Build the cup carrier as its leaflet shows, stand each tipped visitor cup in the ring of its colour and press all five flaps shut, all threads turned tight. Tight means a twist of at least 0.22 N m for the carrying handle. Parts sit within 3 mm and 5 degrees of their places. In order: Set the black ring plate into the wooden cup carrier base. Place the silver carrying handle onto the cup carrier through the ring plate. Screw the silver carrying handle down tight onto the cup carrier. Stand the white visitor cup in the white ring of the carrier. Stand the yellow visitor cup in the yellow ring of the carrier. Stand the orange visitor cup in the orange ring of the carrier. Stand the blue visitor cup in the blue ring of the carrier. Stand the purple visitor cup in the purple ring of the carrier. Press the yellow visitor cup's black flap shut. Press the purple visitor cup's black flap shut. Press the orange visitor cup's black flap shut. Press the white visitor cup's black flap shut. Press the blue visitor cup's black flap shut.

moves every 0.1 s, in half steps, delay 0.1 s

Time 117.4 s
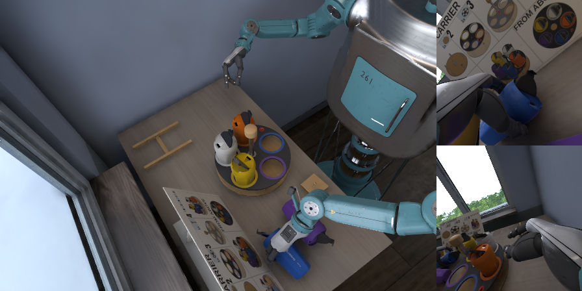C556 R501706450524545414404501473008t517550622i521599626m504547624e583697509 L528745308503600497577500563075t515497625i521406626m504407626e610667303

Rm500502501 L499486499i499525499
L500470500m500514499
R500500500 L500456500
L501452501e503470486
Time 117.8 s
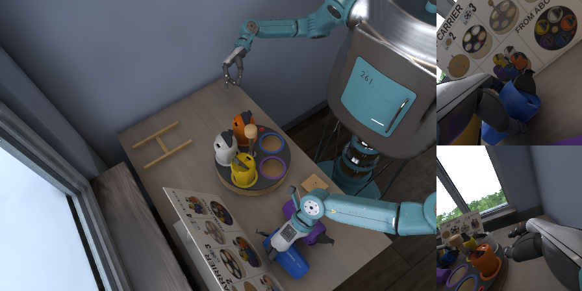C556 R501706450524545414404501473008t517549622i521597627m504547624e583697509 L528742308503600497577500563074t515496625i521406626m504408626e610664301

L500454500
L500464500
L500480500
hold
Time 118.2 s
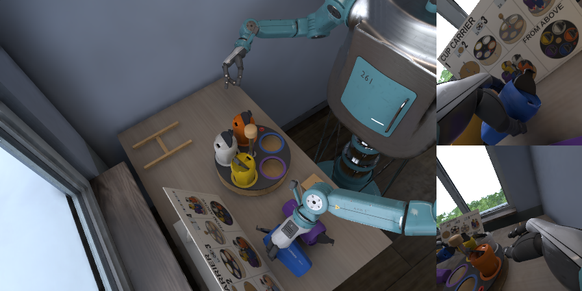C556 R501706450524545414404501473008t517549622i521597627m504547624e583697509 L528733308503600497577500563074t515496625i521406626m504408626e611660299

hold
hold
hold
L500498500
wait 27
L500476506504502504500t500463494i500526499
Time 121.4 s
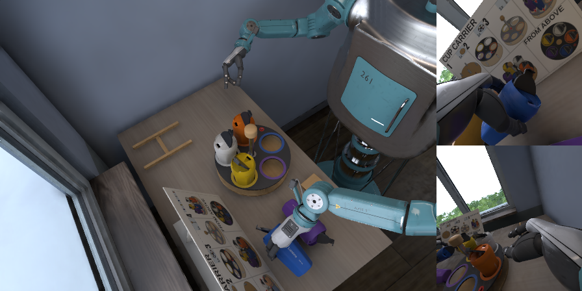C556 R501706450524545414404501473009t517549622i521598626m504547624e583697509 L528733308503600497577500563074t515496625i521406626m504408626e611660299

L503450511513502510500
L503422517520502514500
L504408521525502517500e540464469
L504402530528502520500t503463495i499525499e541462471
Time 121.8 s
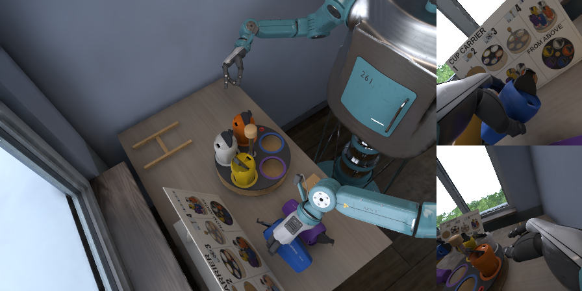C556 R501706450524545414404501473009t517549622i521599626m504547624e583697509 L528721311495600508578499562074t513496624i521407626m504407626e618655294

L504408538530502521500e540472475
L504422552530504521500e535488482
L504440566532504521500e524500490
L505462582532502521500e517516497
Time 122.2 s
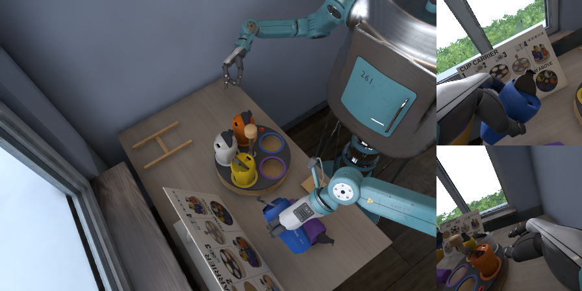C556 R501706450524545414404501473009t517549622i521599626m504547624e583697509 L529703321479594529580499560074t513496624i521407626m504408626e625651290

L505480593530502521500t505463495e507530504
L504494600530502521500e499542510
L504502606530504521500e494554517
L504504606528504520500e491560523
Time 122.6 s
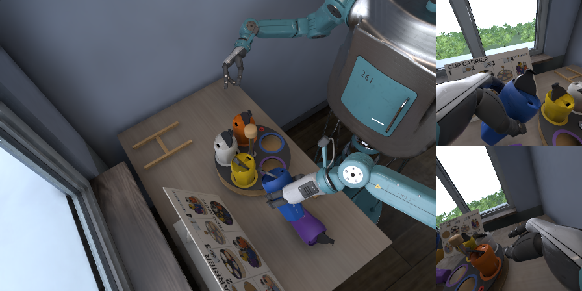C556 R501706450524545414404501473009t517549622i521599626m504547624e583697509 L529699342466580549581498559074t515496624i521407626m504408626e625660292

L504502609528502520500e490566530
L505504608530502521500e490574538
L504504606530504521500e491578545
L504504606530504521500e493582555
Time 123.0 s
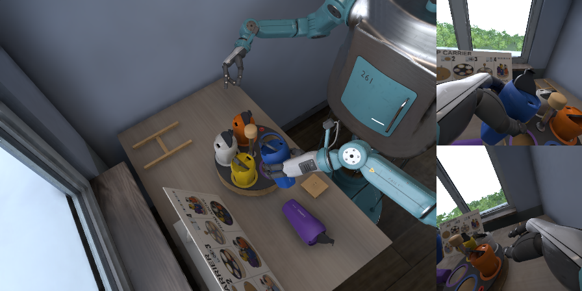C556 R501706450524545414404501473009t517549622i521599626m504547624e583697509 L529699366456562565582499557074t515496624i521407626m504408626e623675299

L502506607530502521500e497588568
L502514607530502521500e505592579
L502526602530502521500e518592589
L502546585528502520500e536590594
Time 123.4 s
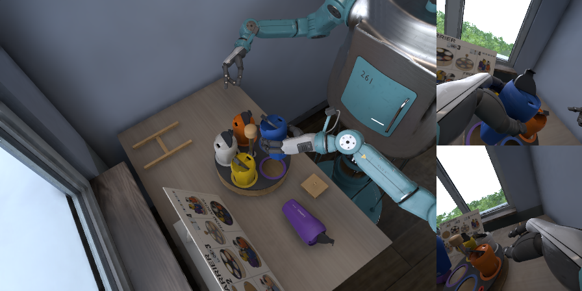C556 R501706450524545414404501473009t517549622i521599626m504547624e583697509 L529700389450539577584499555074t515496624i521407626m504408626e624694316

L504564566524502519500e550582596
L503566540515502513500e546558575
L503554517e531530545
L500532503e514512520
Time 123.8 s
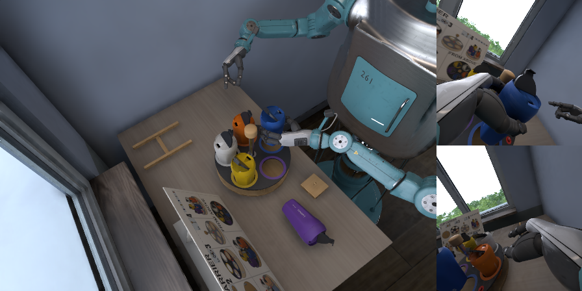C556 R501706450524545414404501473009t517549622i521599626m504547624e583697509 L529712401448522582585501553074t515496624i521407626m504408626e632707331

Le506504506
hold
hold
hold
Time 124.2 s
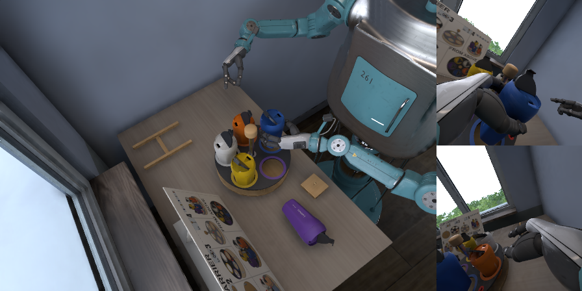C556 R501706450524545414404501473009t517549622i521599626m504547624e583697509 L529714402448522582584501553074t515496624i521407626m504408626e633707332

hold
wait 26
L501516499504500501500
L501534499507500501500
L501544499
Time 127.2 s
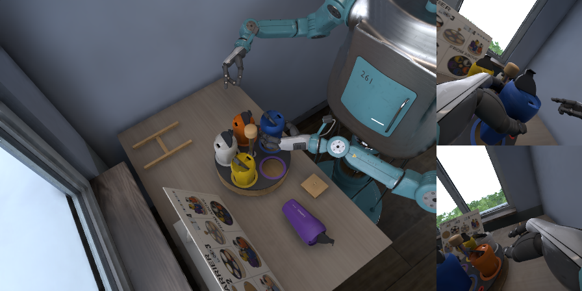C556 R501706450524545414404501473009t517549622i521599626m504547624e583697509 L530718401448520583585500553074t515496624i521407626m504408626e635709335

L501544499
L500538500
L500530500
L500524500
